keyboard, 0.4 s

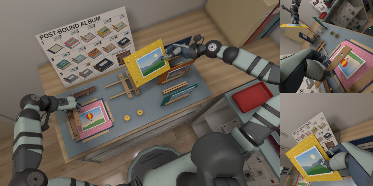R 101 699 439, -87 20 -44, -32 47 83, 0, tips 13 35 104, 17 47 106, 3 46 105, -10 47 103. L -284 822 240, 0 100 0, -91 0 -41, 17, tips 13 -25 105, 20 -54 105, 6 -55 105, -8 -36 48. Base. Camera 952, 1 93 37, 100 -1 0

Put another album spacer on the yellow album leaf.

R> a72 f16 s48 k14 e1 l8 L> a27 r3 s22 x15
